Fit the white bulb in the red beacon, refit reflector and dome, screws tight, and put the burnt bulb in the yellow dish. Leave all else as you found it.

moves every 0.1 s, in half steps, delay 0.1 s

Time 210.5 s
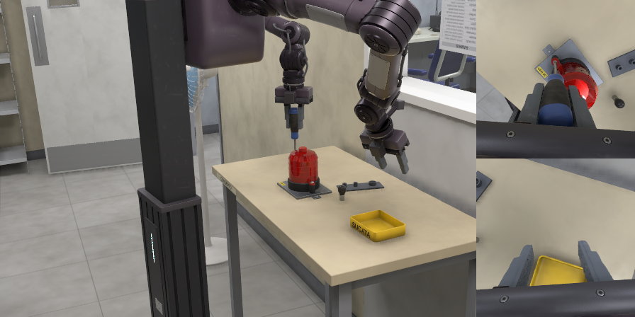C519 R600644629536586535570500428055e572540540 L542636716500600500595500468029e488536757

L496498500500388500500
L496500500500388500500
L498500500500388500500e498512498
L496498502500388500500
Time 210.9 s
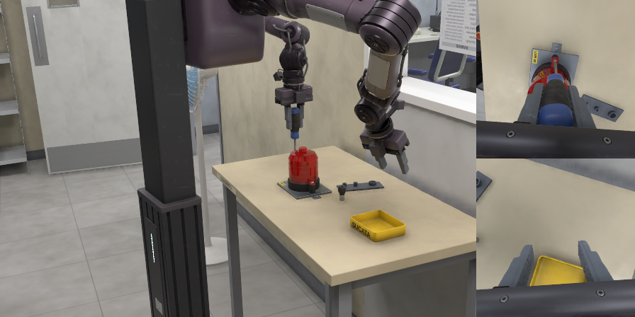C519 R600644629536586535570500428055e572540540 L541636716500600500580500560029e486540756

L496498500500390500500
L496500500500390500500
L498498500502388500500e504498500
L498500500500396500500
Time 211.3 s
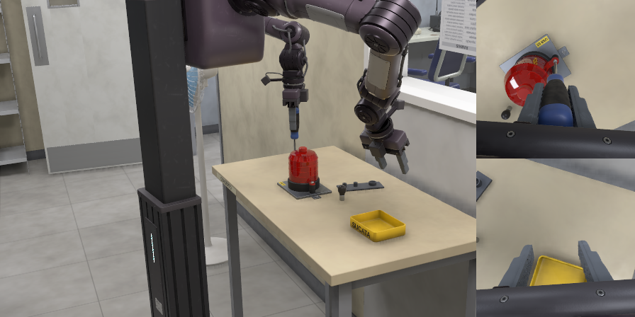C519 R600644629536586535570500428055e572540540 L541636716500600500508500600029e485542756

L498508498500436500500
L496514500500478500500
L496510500
Le504496500
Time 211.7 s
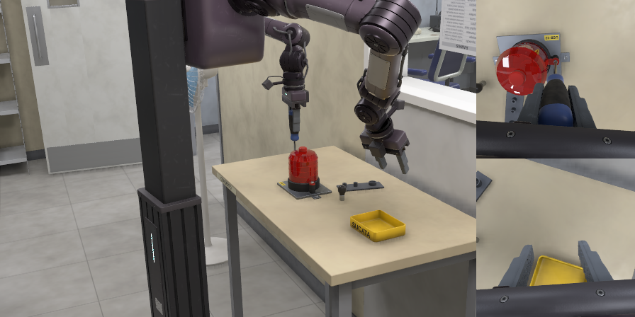C519 R600644629536586535570500428055e572540540 L541638716500600500479500598029e485544756

hold
hold
L498506502500548500500
L498506502500596500500
